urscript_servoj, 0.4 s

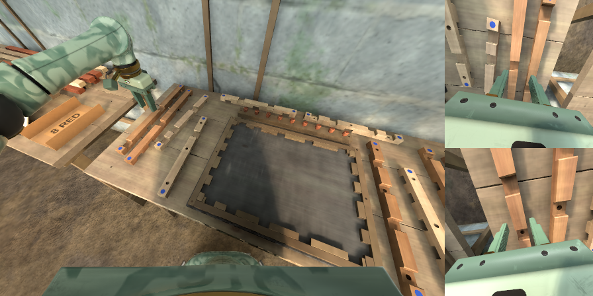R joints 106 104 -107 64 123 -94 4, 244 -756 29, -1 1 -100, 28 96 0, 44. L joints 97 35 -80 67 122 -116 43, 628 276 103, 0 0 -100, 45 89 0, 44. Torso joints 242. Base. Head 0 54. Camera 181 0 454, 59 0 -81, 0 -100 0
servoj([1.8567, 1.8114, -1.8701, 1.1106, 2.1486, -1.6355, 0.0616]) # right
rq_move(153) # right
servoj([1.7002, 0.6178, -1.4031, 1.1661, 2.1376, -2.0227, 0.7450]) # left
rq_move(153) # left
set_torso([0.242])
set_base([0.000, 0.000, 0.0000])
set_head([-0.0004, 0.9432])

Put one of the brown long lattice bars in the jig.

servoj([1.8470, 1.8024, -1.9368, 1.1113, 2.1443, -1.5323, 0.0223]) # right
set_base([0.000, 0.000, 0.0006])
set_head([-0.0030, 0.9451])
